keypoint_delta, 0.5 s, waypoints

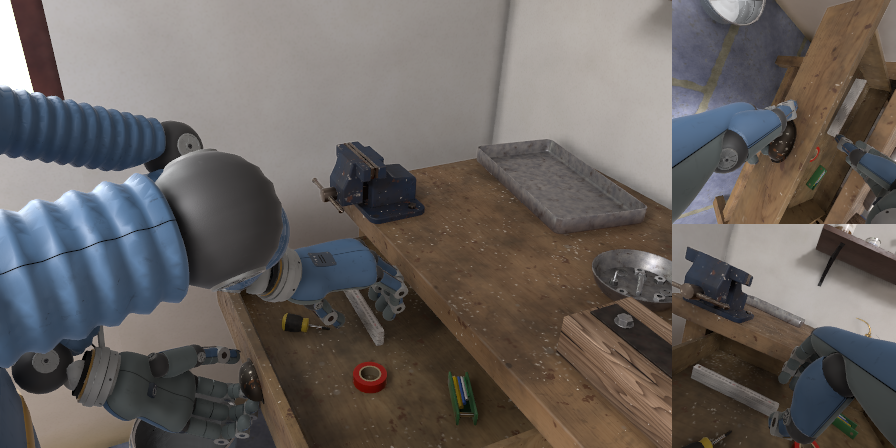R 34 694 909, 27 91 31, 87 -37 33, 57, tips 27 34 198, 37 117 200, 7 116 200, -22 118 194. L -140 717 744, 99 -10 -5, -11 -92 -38, 0, tips 106 -152 127, 41 -129 167, 8 -136 177, -24 -126 169. Camera 798, 0 50 87, 100 1 0

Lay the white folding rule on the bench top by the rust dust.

R507527532508498514514485511t500500500i500500499m500500499r500500500 L496499496501504503500504502t500500501i499503499m500500500r500500500
